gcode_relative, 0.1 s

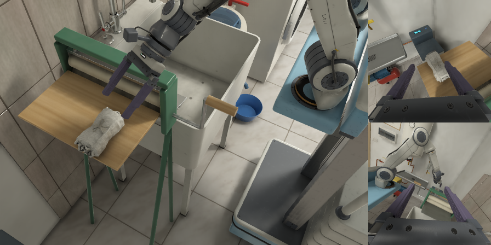R 596 -65 792, -16 99 -7, 93 17 32, 80. L 686 524 589, 28 71 -65, 92 -40 -4, 80. Camera 326 887 1185, 26 -53 -81, -87 -49 3

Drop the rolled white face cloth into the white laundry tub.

T2 G91 G1 X5.1 Y0.2 Z-6.9 A-0.7 B-0.1 C3.5 S80.0
